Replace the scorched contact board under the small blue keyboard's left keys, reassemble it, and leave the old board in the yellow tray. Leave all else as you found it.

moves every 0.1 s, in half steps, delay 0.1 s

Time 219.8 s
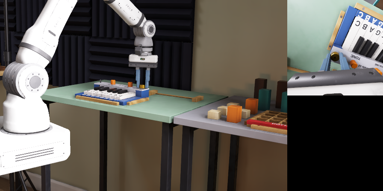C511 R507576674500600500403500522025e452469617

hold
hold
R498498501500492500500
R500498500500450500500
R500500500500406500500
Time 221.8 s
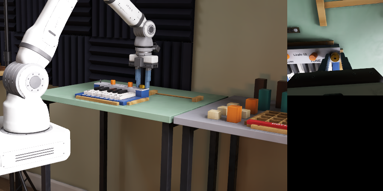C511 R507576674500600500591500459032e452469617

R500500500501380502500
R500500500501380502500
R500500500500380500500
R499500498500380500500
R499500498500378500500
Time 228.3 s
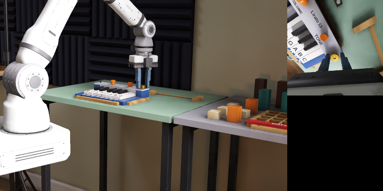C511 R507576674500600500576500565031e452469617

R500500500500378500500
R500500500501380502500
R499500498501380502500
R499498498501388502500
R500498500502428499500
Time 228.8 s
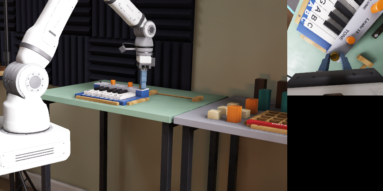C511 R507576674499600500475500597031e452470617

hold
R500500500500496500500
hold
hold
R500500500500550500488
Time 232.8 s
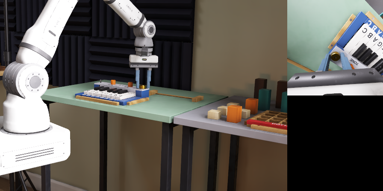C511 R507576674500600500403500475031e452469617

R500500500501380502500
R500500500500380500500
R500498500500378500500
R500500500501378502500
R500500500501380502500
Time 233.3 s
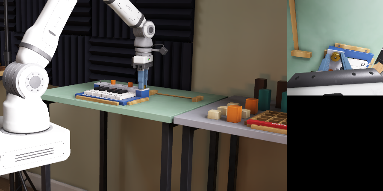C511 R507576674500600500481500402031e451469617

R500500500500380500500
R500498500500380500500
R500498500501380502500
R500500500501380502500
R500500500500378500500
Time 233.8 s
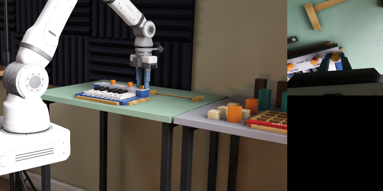C511 R507576674500600500580500440031e452469617

R500500500500378500500
R499500498500380500500
R499500498501380502500
R498498501501380502500
R500500500500380500500
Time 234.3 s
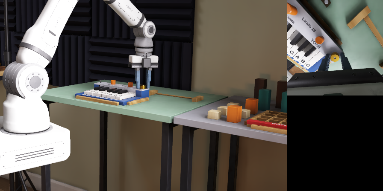C511 R507576674500600500589500546031e452469617

R500500500500378500500
R500500500501378502500
R500500500501380502500
R500500500503380501500
R500498500502388499500
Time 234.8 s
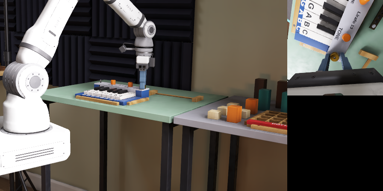C511 R507576674499600500497500600031e452470617

R500498500500428500500
hold
R500500500500496500500
hold
R500500500500508500488
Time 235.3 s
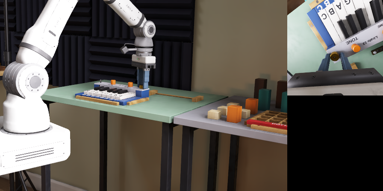C511 R507576674500600500446500584031e452470617

R500500500500548500500
R500500500500592500500
R498500501499614498500
R498500501499618498500
R498500501500618500500
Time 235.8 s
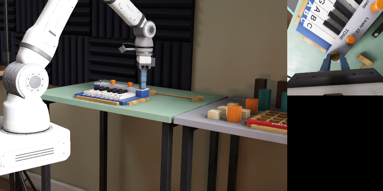C511 R508576674500600500499500600024e452470617

R498500501500618500500
R499500503500616500500
R499500503499616498500
R501500502499618498500
R501500502500618500500
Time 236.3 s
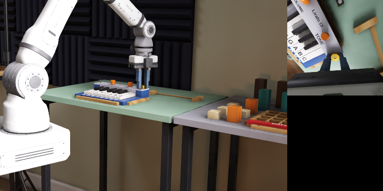C511 R507576674500600500588500548024e452469617

R501500502500618500500
R501500502500618500500
R503500501499618498500
R503500501499618498500
R503500501499618498500
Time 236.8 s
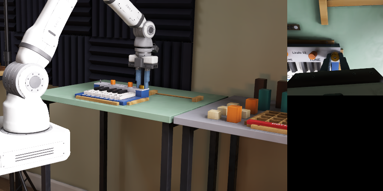C511 R507576674500600500583500445023e452469617

R503500501499614498500
R503500501499594498500
R503500501499572498500
R503500501499550498500
R503500501499532498500
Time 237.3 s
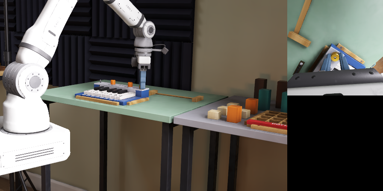C511 R507576674499600500507500400023e452469617

R503500501499522498500
R503500501499520498500
R503500501499520498500
R503500501499524498500
R503500501499540498500
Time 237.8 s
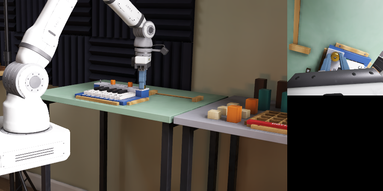C511 R507576674500600500483500402023e452469617

R503500501499554498500
R503500501499562498500
R503500501499562498500
R503500501500548500500
R500500500500478500500
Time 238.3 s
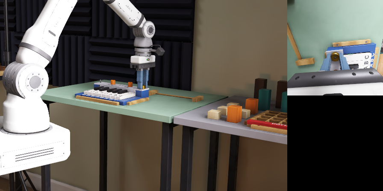C511 R507576674500600500444500417024e451469617

hold
hold
hold
hold
R500500500500524500500
R500500500500552500500
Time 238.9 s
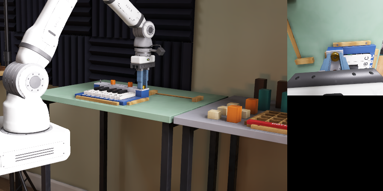C511 R507576674500600500447500415023e451469617

R500500500500566500500
R500500500500568500500
R500500500500568500500
R500500500500564500510
R500500500500540500508
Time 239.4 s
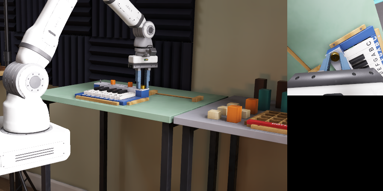C511 R507576674500600500411500455026e451469617

hold
hold
R500498500
R500492500
R500484500
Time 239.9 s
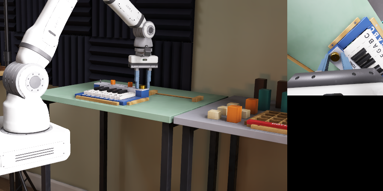C511 R507576674500600500404500471034e452469617

R500474500500502500500
R497466503500498500500
R486468517500480500500
R474476535500460500500
R466486552500444500500
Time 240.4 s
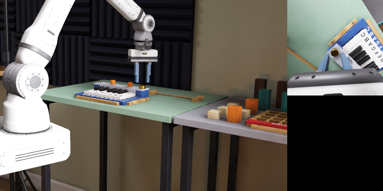C511 R506569676500600500406500466034e449468615

R461494560500434500500
R457496566500430500500
R455500567501428502500
R456502565501428502500
R458502564500430500500
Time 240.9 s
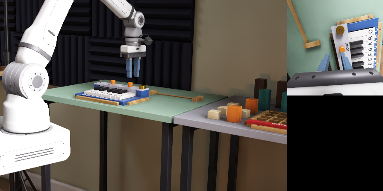C511 R495567692500600500442500419034e446470623

R456504565500430500500
R457506566501430502500
R457506566501430502500
R456506565500430500500
R456506565500428500500
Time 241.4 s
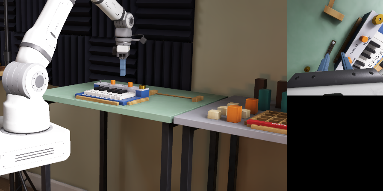C511 R483569709500600500504500400034e444475633

R456508565501428502500
R457510566501430502500
R456510565500430500500
R456512565502430499500
R458514564501430502500
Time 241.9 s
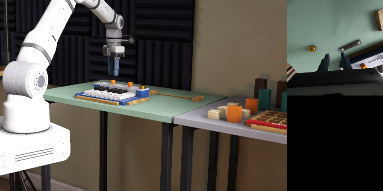C511 R471571727500600500565500424034e440483645

R460514563501432502500
R460516559500436500500
R468516546502448499500
R477514534500464500500
R490508517501482502500
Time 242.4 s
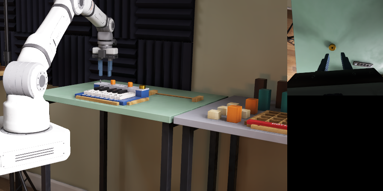C511 R461575743500600500596500474034e437493656

hold
hold
R500498500500500500500
R500500500
R500506500
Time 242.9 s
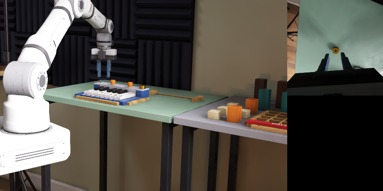C511 R459576745500600500598500482034e437495658

R503518501
R503530501
R503540501
R500538500
R500530500
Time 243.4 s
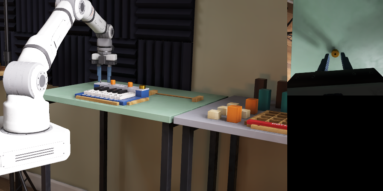C511 R460583745500600500598500482034e437497659

R499520498
R500512500
hold
hold
R497498499501500497480
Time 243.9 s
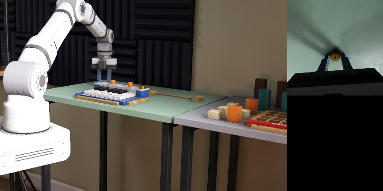C511 R460587745500600500598500482034e438499660

hold
R500500500500500500500
hold
hold
hold
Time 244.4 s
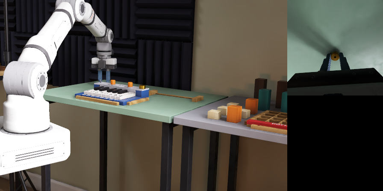C511 R460587745500600500598500482024e437498660

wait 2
R500490500
R499476498500498500500
R500458489500486500500
R499448478500472500500
R502446464500454500500
R502452454500440500500
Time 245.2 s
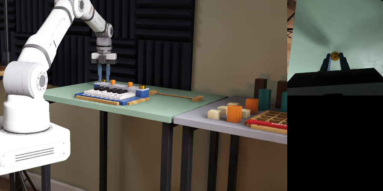C511 R460580743500600500600500492024e437494657

R501458447498430501500
R502464445498426501500
R502470445500426500500
R502472443500424500500
R502474443498424501500
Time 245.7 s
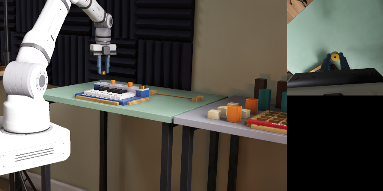C511 R460569729500600501585499553024e435481644

R502478443498424501500
R503482442500422500500
R503484440500422500500
R502488443498424501500
R501494447498428501500
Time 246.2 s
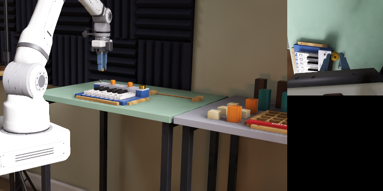C511 R461564714500600501529499596024e433471631

R502500458500440500500
R502504469501458502500
R499504483498478501500
hold
hold
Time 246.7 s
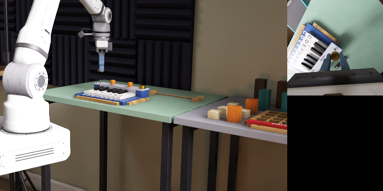C511 R461564704500600501484499599024e432467624

hold
R500512500
R500526500
R499536503
R498536501
